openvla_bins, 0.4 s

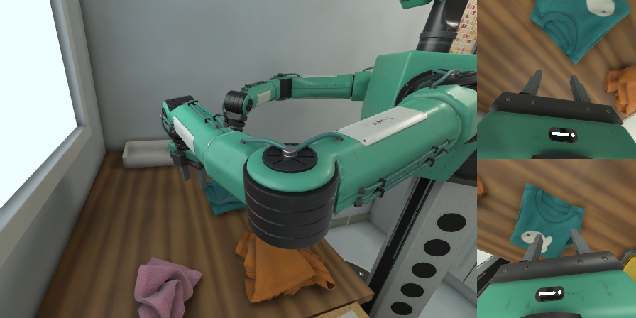R -39 19 776, -18 95 27, -81 -30 51, 59. L -127 62 659, 4 83 55, 81 30 -51, 59. Base. Camera 1227, 8 -91 -41

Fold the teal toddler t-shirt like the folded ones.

115 128 130 133 81 96 137 140 130 130 127 84 100 137 128 128 128
